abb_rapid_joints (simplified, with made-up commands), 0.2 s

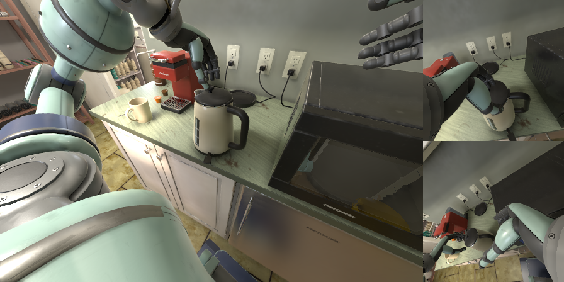R joints 100 27 -45 122 -93 90 -44, 384 38 398, -8 87 -48, 92 -12 -38, 96, tips 15 -12 123, 21 106 124, 4 106 125, -13 107 122. L joints 82 78 -36 135 86 -95 80, 411 295 274, 16 -32 -93, -94 -34 -5, 51, tips 15 -14 124, 21 -80 125, 4 -80 125, -12 -81 122. Torso joints 382. Camera 113 52 416, 57 46 -68, 63 -78 -1
T_ROB_R: MoveAbsJ [99.8,27.4,-44.6,122.3,-93.4,90.3,-44.1], v10, fine, tool0;
T_ROB_R: g_MoveTo 96.0;
T_ROB_R: Set_thumb [14.9,-12.0,123.1];
T_ROB_R: Set_index [21.1,105.6,124.2];
T_ROB_R: Set_middle [3.9,106.3,125.3];
T_ROB_R: Set_ring [-12.6,106.7,121.6];
T_ROB_L: MoveAbsJ [81.6,78.0,-35.8,134.9,86.1,-95.4,79.6], v10, fine, tool0;
T_ROB_L: g_MoveTo 51.5;
T_ROB_L: Set_thumb [15.1,-13.6,124.4];
T_ROB_L: Set_index [21.0,-80.1,125.4];
T_ROB_L: Set_middle [4.1,-80.2,125.1];
T_ROB_L: Set_ring [-12.4,-81.1,121.6];
Set_torso [382.4];

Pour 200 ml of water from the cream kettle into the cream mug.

T_ROB_R: MoveAbsJ [99.9,27.4,-44.5,122.2,-93.4,90.3,-44.1], v10, fine, tool0;
T_ROB_L: MoveAbsJ [84.6,70.1,-40.4,133.2,83.1,-100.1,74.6], v200, fine, tool0;
T_ROB_L: g_MoveTo 51.9;
T_ROB_L: Set_thumb [15.3,-13.3,124.4];
T_ROB_L: Set_index [20.9,-79.7,125.6];
T_ROB_L: Set_middle [4.1,-80.3,125.1];
T_ROB_L: Set_ring [-12.4,-80.9,121.6];
